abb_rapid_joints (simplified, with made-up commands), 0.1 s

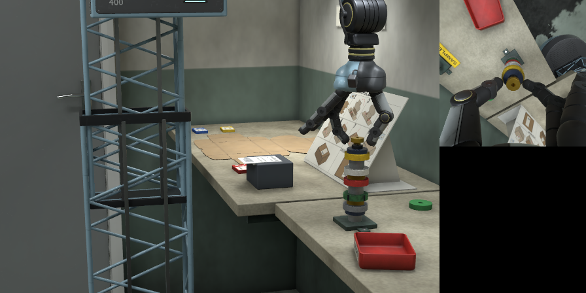R joints -68 61 -27 103 52 30 133, 492 474 219, 0 -1 -100, -61 -80 1, 40, tips 0 -32 176, 30 123 159, 0 30 178, -30 121 160. Torso joints 886. Base. Camera 1917 -150 511, -96 20 -20, 20 98 -1
MoveAbsJ [-68.2,61.1,-26.8,102.7,52.4,29.9,133.3], v10, fine, tool0;
g_MoveTo 39.6;
Set_thumb [0.0,-32.4,175.8];
Set_index [30.3,122.8,158.8];
Set_middle [0.0,30.5,177.6];
Set_ring [-30.3,120.9,160.4];
Set_torso [886.0];
Set_base [0.0,0.0,0.0];

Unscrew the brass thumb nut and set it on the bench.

MoveAbsJ [-68.9,61.5,-27.8,102.8,53.8,30.6,137.8], v40, fine, tool0;
g_MoveTo 39.9;
Set_thumb [0.0,-32.3,175.9];
Set_index [30.3,125.2,157.1];
Set_middle [0.0,31.0,177.5];
Set_ring [-30.3,125.0,156.4];
Set_base [0.2,0.0,0.0];
